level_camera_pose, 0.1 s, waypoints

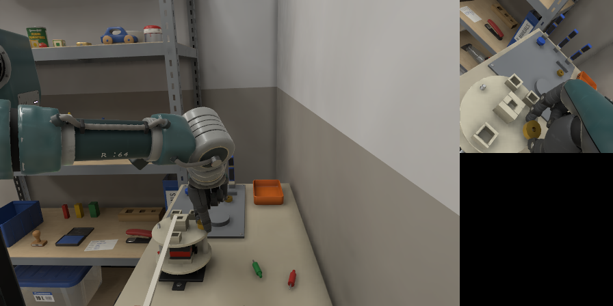R -66 295 490, 1 100 0, -11 0 99, 7, tips 7 30 124, 24 60 126, 7 44 70, -10 41 61, -22 41 56. Base. Camera 397, -1 30 95, 100 4 0
R484574373501600500489500599007t500500500i500500500m500500500r500500500l500500500 B500500500

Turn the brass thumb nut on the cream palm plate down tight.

R484574373501600500489500599000t512511496i495489496m500500499
